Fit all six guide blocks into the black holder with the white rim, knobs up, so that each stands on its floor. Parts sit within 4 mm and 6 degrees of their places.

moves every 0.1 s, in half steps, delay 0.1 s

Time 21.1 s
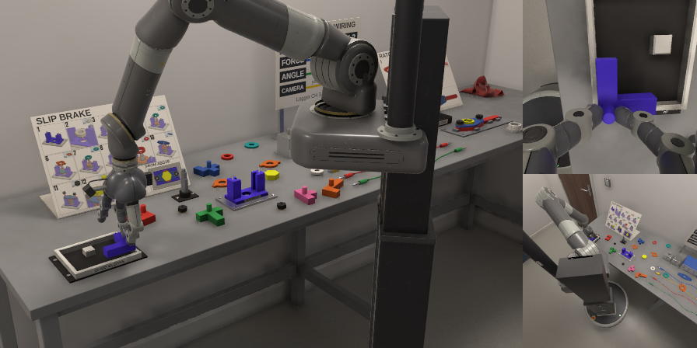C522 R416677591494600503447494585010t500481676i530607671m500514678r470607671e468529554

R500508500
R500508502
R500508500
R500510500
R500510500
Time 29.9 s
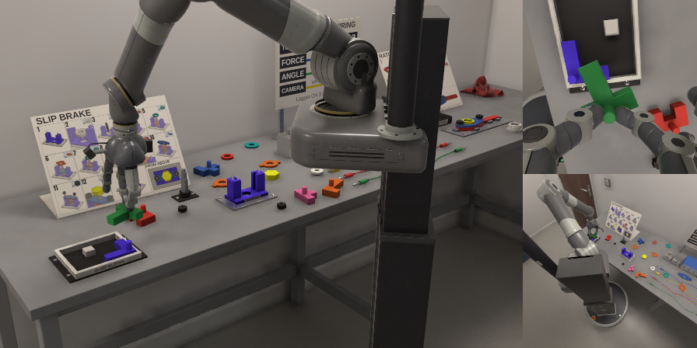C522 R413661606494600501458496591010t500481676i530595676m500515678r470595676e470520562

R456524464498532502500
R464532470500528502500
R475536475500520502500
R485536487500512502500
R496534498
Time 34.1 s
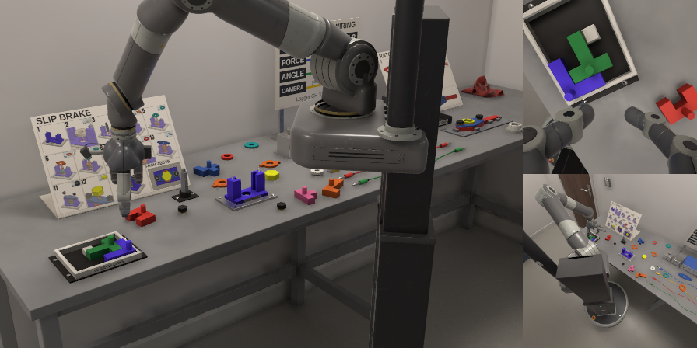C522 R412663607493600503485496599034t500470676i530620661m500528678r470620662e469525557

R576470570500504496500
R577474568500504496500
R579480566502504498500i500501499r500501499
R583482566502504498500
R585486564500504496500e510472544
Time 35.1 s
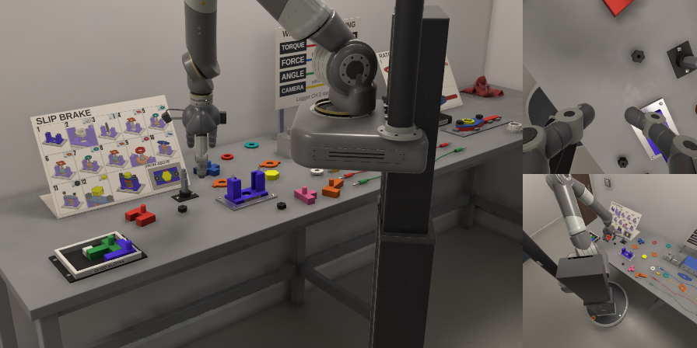C522 R460652644495600504492496600034t500470676i530625657m500528678r470625657e478504583

R591506554502504496500
R593508549502506496500
R594512547
R594516547500504498500e508502576
R594522545500504498500e506510578
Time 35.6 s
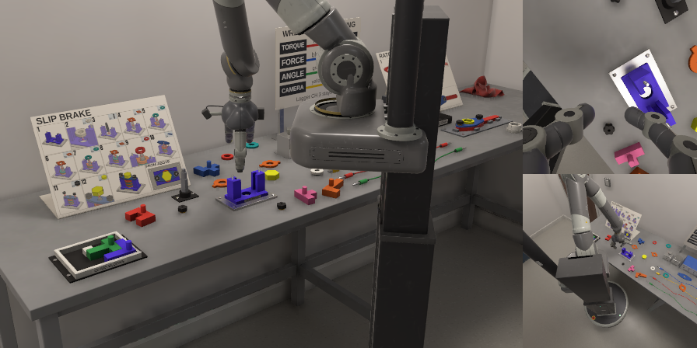C522 R483654657497600504495495600034t500470676i530625657m500528678r470625657e481500603

R594526541502504498500e510514584
R594528539502504498500
R596532539500504498500
R594540535500504498500
R588544532502504498500
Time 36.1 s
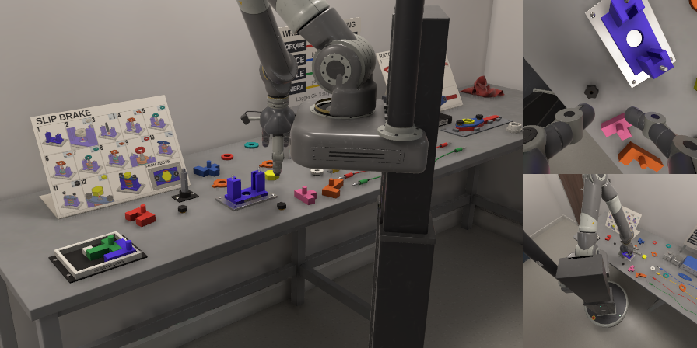C522 R512663670499600504499496600034t500470676i530625657m500528678r470625657e485505627

R577542526502504498500
R563538521
R545530514
R528522509
R514510503
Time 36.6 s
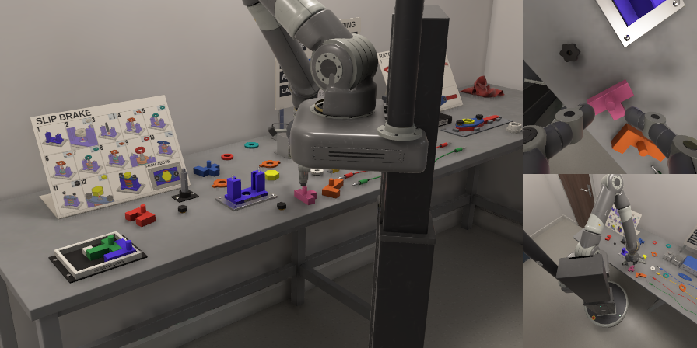C522 R529673675500600505501495600034t500470676i530625657m500528678r470625657e487517648

R502502500500502500500
hold
hold
R500514502t500504500m500495500
R500530502t500505500m500494500
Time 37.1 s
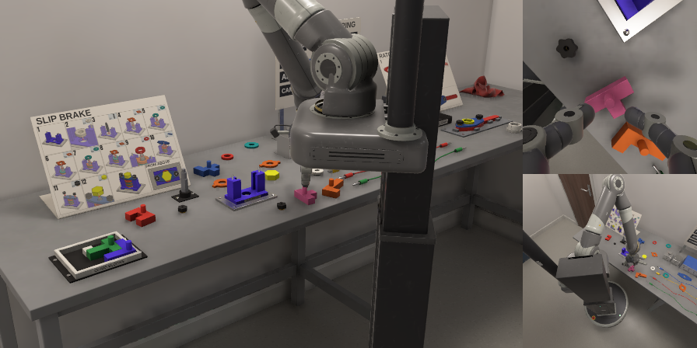C522 R530674676500600505502495600034t500470676i530625657m500528678r470625657e487519650

R498536502m500494500
R498532500t500505500m500494499
R500524500t500505500m500494499
R500516500t500505500m500494500
Rt500505500m500495500
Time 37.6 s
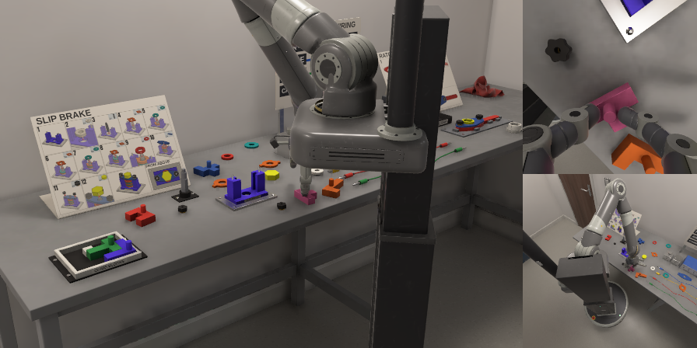C522 R530683676500600505502495600018t500477676i530625657m500518678r470625657e483528654

R500502500t500504500m500496500
Rt500504500m500501500
Rt500504500
Rt500501500m500496499
R500500500t500502499i500496503m500490497r500496503
R500492500t500503499i500493506m500487496r500493506
R500480500t500504498i500493506m500489496r500493506
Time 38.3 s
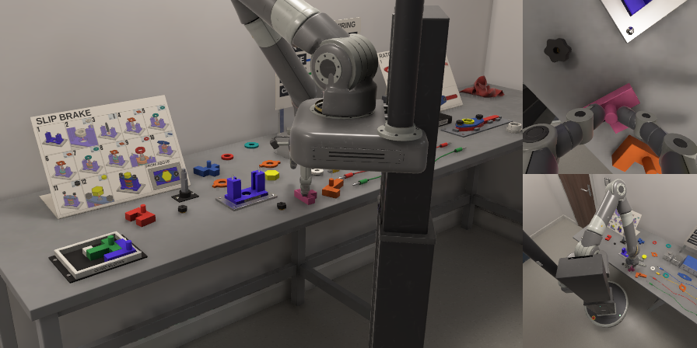C522 R530683676500600505502495600011t500482676i530624658m500517678r470624658e483529654

R500462500t500506498i500492506r500492506
R500452500i500492506r500492506
R500468500i500492506r500492506
Ri500492505r500492505
R500500500i500492505r500492505
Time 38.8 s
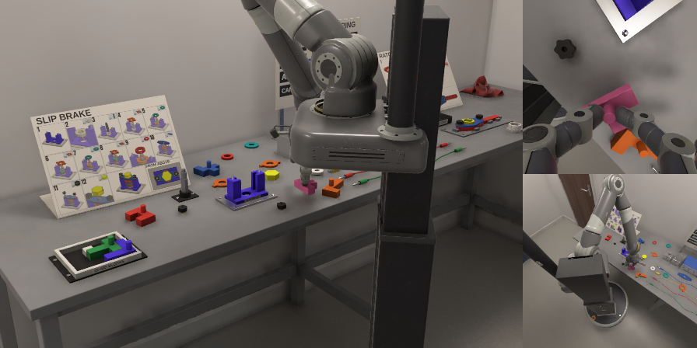C522 R530674676500600505502495600010t500481676i530612667m500515678r470612667e486520650

Ri500492505r500493504
R500496500i500492504r500492504
R496478498
R488460495500502500500i500496502r500494503
R467446488500508500500i500495502r500494503
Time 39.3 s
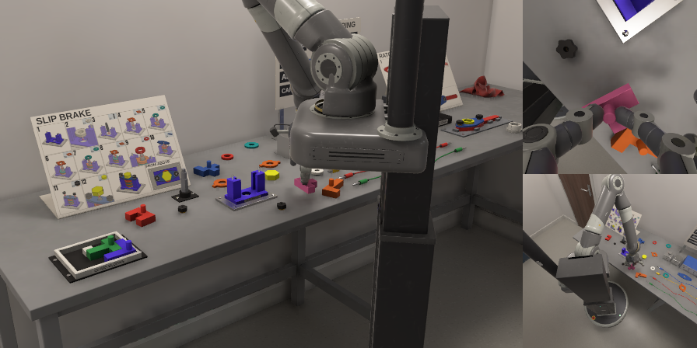C522 R529672676500600505502495600010t500481676i530600674m500515678r470600674e487517648

R447440479500514498500
R428446472500520498500
R416458464500522500500
R412468462500522500500
R410474462500524498500
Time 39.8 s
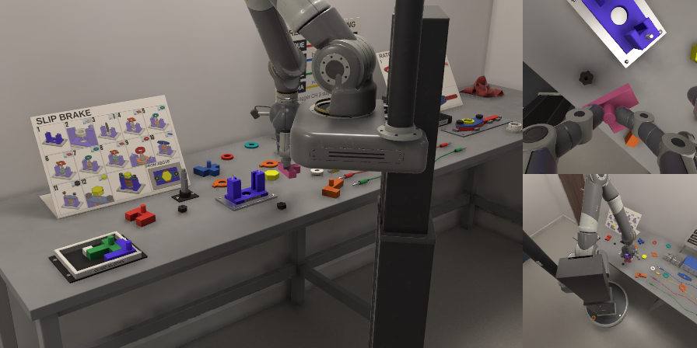C522 R514658669501600505517495598010t500481676i530595676m500515678r470595676e486503626

R408480461500526498500
R402484457500526500500
R402488455498526500500
R402490455498526500500
R400494453500528500500
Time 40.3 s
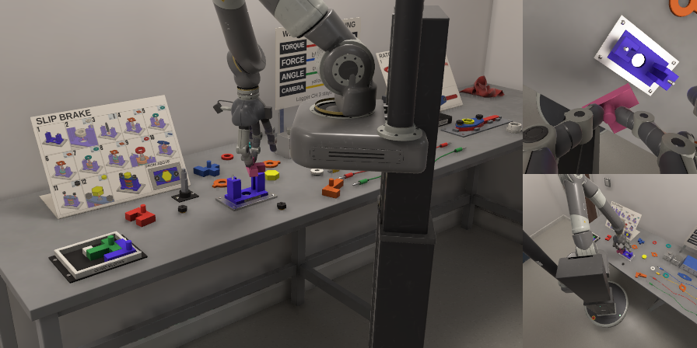C522 R488653658503600505539494592010t500481676i530595676m500515678r470595676e477504597

R399496451500528502500e477534407
R401498451500528502500
R401500451500526500500
R403502451500526500500
R403504449498528500500
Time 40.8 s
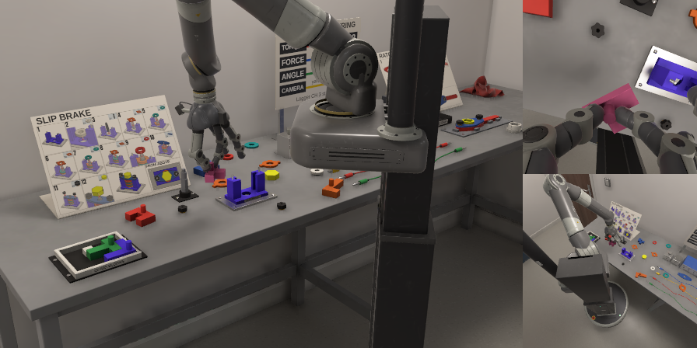C522 R461651645505600504562494578010t500481676i530595676m500515678r470595677e471514572

R403504449498528502500
R403506449500526502500
R405508447500526500500
R405510447500526500500
R405510447498526502500
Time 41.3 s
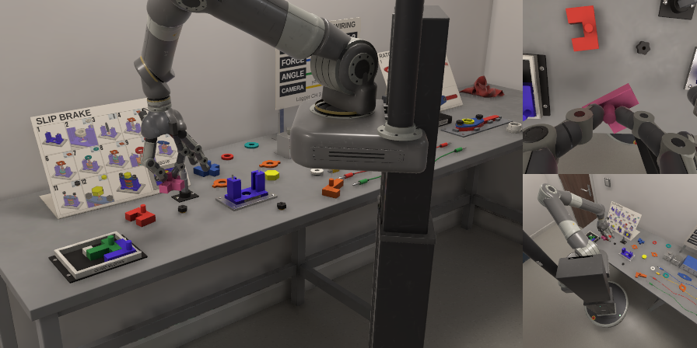C522 R434653630506600503580493559010t500481676i530595676m500515678r470595677e468526557

R407512445498526502500
R407514445500526502500
R407516443500526502500e485560479
R407518443498526502500
R409522444498526502500
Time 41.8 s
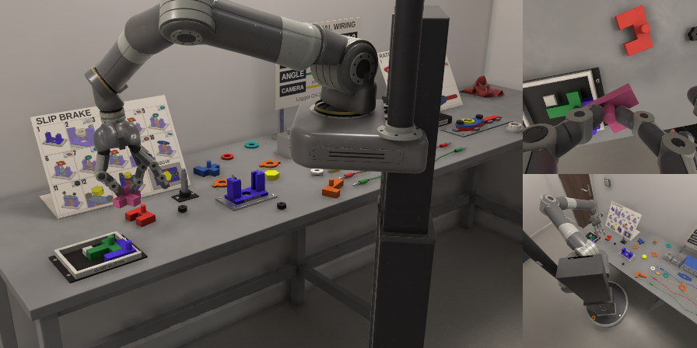C522 R411656616507600502592493540010t500481676i530595676m500515678r470595677e464542550

R411526446498526502500
R413530444500526502500
R426536452500522502500
R442544463498516502500
R465546480498510502500
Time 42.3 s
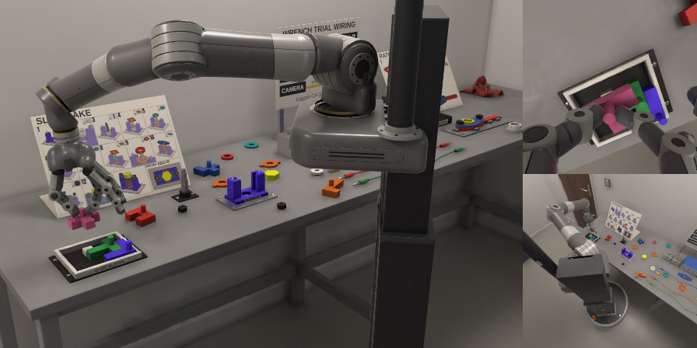C522 R385664599508600500599492514010t500481676i530595676m500515678r470595677e458559551

R486542495
R498532502
R500520502
R500510502
R500504502500500502500
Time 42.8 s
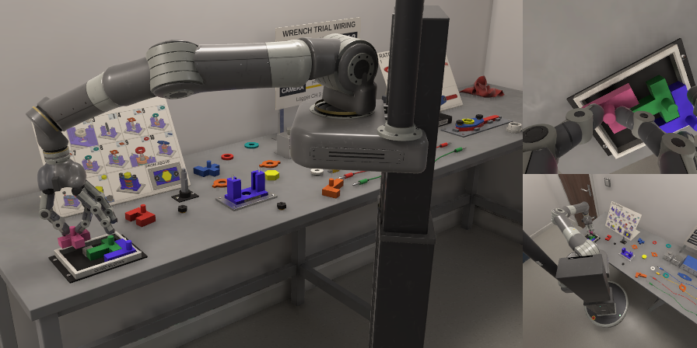C522 R381674596507600499599493510010t500481676i530595676m500515678r470595677e456567554

hold
hold
R500500500
R500504500500500502500
R500508500502500504500
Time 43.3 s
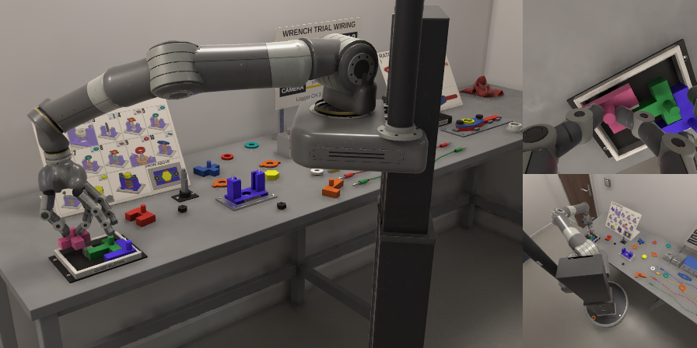C522 R380675597506600499599494510010t500481676i530595676m500515678r470595677e456567554

R502508500
R502510500m500492497
R500512500
R500510500
R500510500
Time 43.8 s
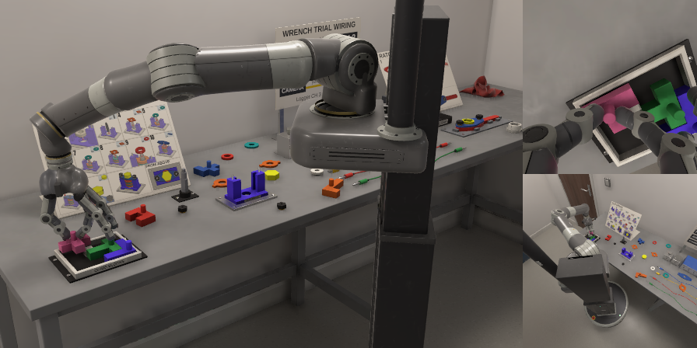C522 R380678596505600500599495510010t500482676i530595676m500515678r470595677e456569553

R500510500
R500510502e500516498
R500510502e498514500
R500510500
R500508500
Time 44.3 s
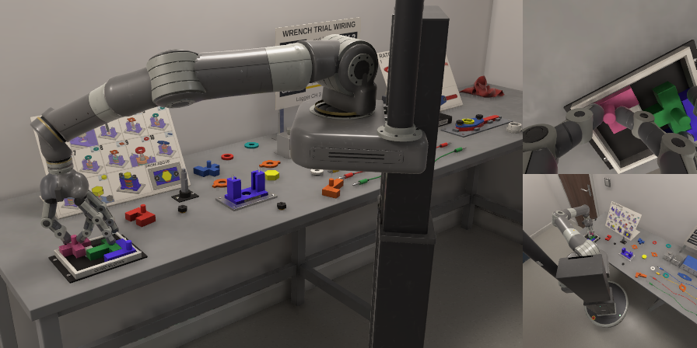C522 R381680597505600500599495509010t500482676i530595676m500515678r470595677e456572553

R502506500
hold
R500504500
hold
Rt500504499m500494498
R500502500t500501500m500498500
Rt500499500m500501500
Rt500497500m500502500
R502502500t500496500m500503499
